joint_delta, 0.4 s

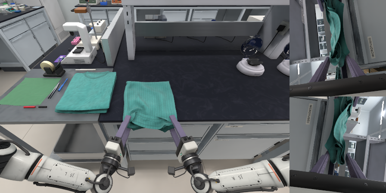R joints 50 39 -119 103 -60 -78 38, 496 -129 858, 97 25 -3, 4 0 100, 59. L joints 52 31 -120 101 -55 -82 35, 493 79 858, 96 -26 -3, -4 -1 -100, 59. Torso joints 403. Base. Head 0 45. Camera 151 0 1374, 71 0 -70, 0 -100 0

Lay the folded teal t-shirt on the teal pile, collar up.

R500500500500500500500491 L500500500500500500500489 B500500500
